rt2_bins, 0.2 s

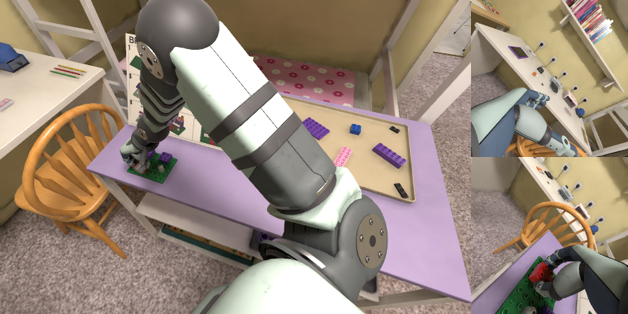R 561 -138 54, 0 0 -100, 92 39 0, 26, tips 13 20 105, 20 58 105, 6 58 105, -8 36 47. L 501 261 257, 78 -62 9, -61 -73 31, 81, tips 13 10 103, 18 -89 104, 3 -89 105, -11 -90 102. Base. Head -47 53. Camera 104 -53 589, 40 -44 -80, -74 -68 0

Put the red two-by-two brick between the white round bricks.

0 127 126 123 132 128 130 219 128 128 128 128 128 128 128 128 128 128 128 128 128 128 128 128 128 128 0 128 128 128 128 128 128 128 128 128 128 128 128 128 128 128 128 128
